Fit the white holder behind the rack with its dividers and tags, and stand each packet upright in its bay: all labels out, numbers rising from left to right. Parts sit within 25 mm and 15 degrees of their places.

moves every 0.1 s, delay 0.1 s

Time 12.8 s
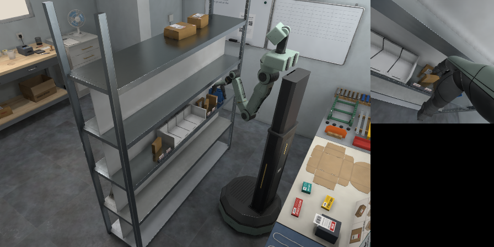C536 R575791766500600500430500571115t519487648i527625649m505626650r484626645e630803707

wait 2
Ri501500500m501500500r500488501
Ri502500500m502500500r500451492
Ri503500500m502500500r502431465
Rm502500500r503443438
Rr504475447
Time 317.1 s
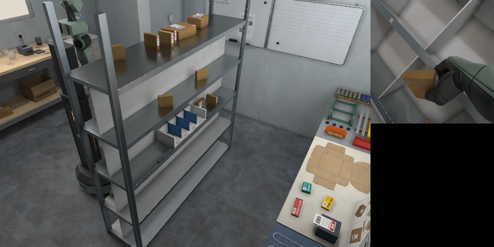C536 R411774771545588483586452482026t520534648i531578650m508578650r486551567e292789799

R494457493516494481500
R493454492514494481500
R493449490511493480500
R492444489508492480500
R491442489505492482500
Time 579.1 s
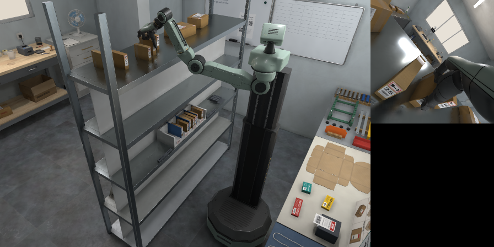C536 R441650686499595531413484547069t517507652i527550577m505640648r487545571e519669644

R500500499
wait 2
R500488499
R500475499
R502465500
R505461502501500501500
R513457512504500503500
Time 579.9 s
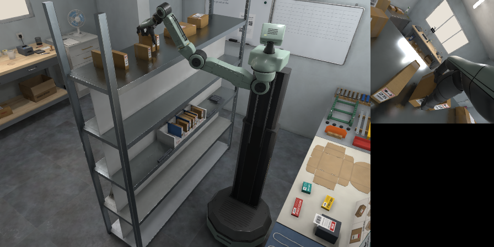C536 R440641685500595531413484547069t518507652i527550577m505640648r487545571e521657644

R521456523507501505500
R529462533510502505500
R535470538512502505500
R537480539513503504500
R539487537514505502500
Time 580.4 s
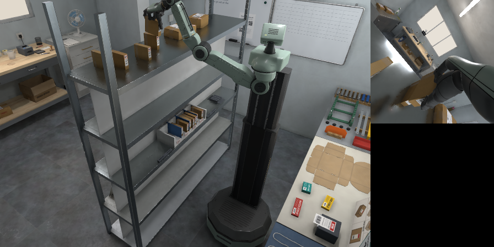C536 R453620699494589544416471546069t518507652i527550577m505640648r487545571e526650649

R543497536514507500500
R546504537515508499500
R547511537515510499500
R547516536515512499500
R548520534514514500500
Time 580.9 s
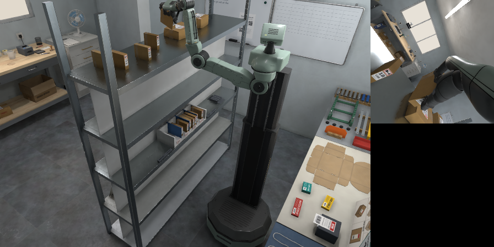C536 R477618721498574567423456546069t518507652i527550577m505640648r487545571e525669661

R549521530514516502500
R552522525515518504500
R554523521515519506500
R555526517515518507500
R555528513515518507500
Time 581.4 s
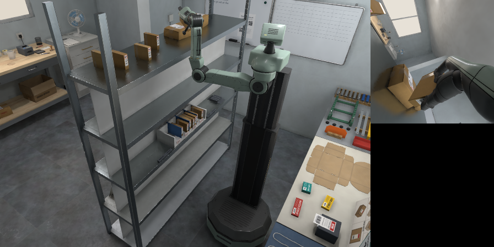C536 R505629737516554583441438551069t518507652i527550577m505640648r487545571e528699669

R554531509514518505500
R552534506513517503500
R547538503512516500500
R543540501511514497500
R538543501509512493500
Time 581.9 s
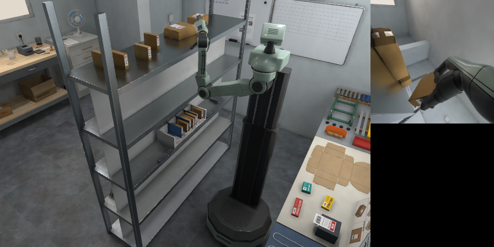C536 R535645742537534587462420547069t518507652i527550577m505640648r487545571e540733670

R532546500506511490500
R528549499503510488500
R523552498501508486500
R519555497498507484500
R517559497495506482500
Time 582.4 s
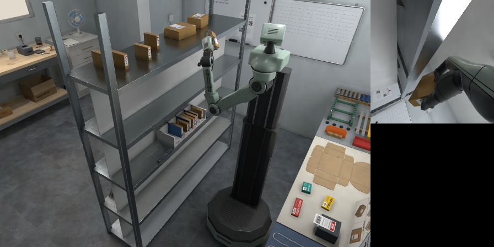C536 R552670742557516581455423546069t518507652i527550577m505640648r487545571e561762661

R514562496493504482500
R511562496492501485500
R508561495490499488500
R505561494489497491500
R501561493488495495500
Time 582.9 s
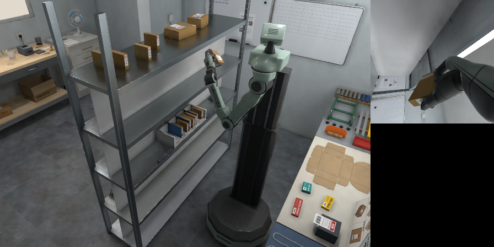C536 R560704739563507577437446556069t518507652i527550577m505640648r487545571e584781644

R498560492487493499500
R496558490486492502500
R494558488486492505500
R493557486485492506500
R492556483484492506500
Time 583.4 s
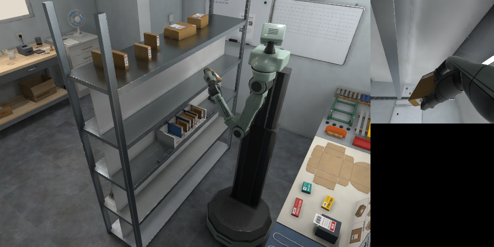C536 R558738734552525581429461558069t518507652i527550577m505640648r487545571e602788630

R491555480484492507500
R491554478484492507500
R490553476484492506500
R488552475484492505500
R487551474484492505500
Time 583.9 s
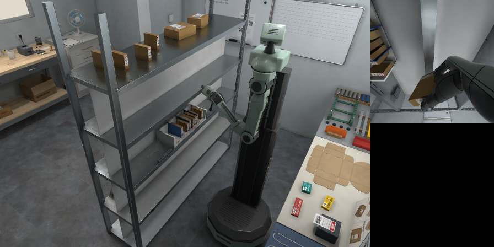C536 R552770723536554576424470557069t518507652i527550577m505640648r487545571e615790619

R485550473484491506500
R484549473484491506500
R483548472484492506500
R482547470484492506500
R481546469484492506500
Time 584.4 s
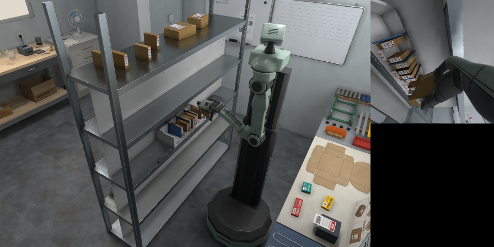C536 R543799707518577561418478552069t518507652i527550577m505640648r487545571e625789612

R480546469484493507500
R479544471484495507500
R479539476485496507500
R479528487489497505500
R482516497494498503500
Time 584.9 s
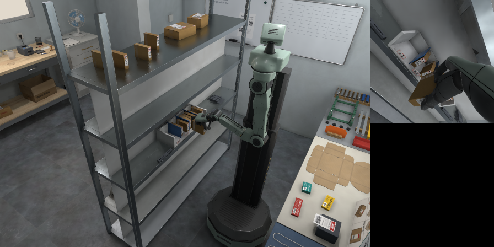C536 R531824690503593537414483549069t518507652i527550577m505640648r487545571e628788610

R490506501497499502500
hold
R500498500
hold
hold
